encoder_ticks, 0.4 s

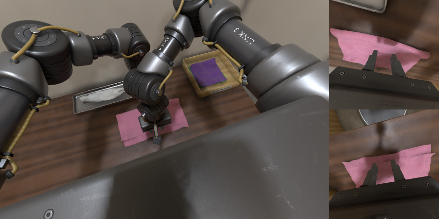R joints 90 0 -117 127 -68 -16 34, 316 -59 72, 0 0 -100, 0 100 0, 36. L joints 87 -14 -114 63 -71 24 -12, 463 -59 74, -28 0 -96, -1 -100 0, 36. Torso joints 776. Base. Camera 110 -22 652, 43 -16 -89, -34 -94 0
3074,2043,717,3489,1279,1871,2434,36,3042,1884,754,2763,1236,2319,1911,36,776,0,0,2048

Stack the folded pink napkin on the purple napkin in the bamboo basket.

3068,2043,713,3485,1280,1865,2430,36,3039,1882,751,2759,1238,2318,1909,36,776,0,0,2048
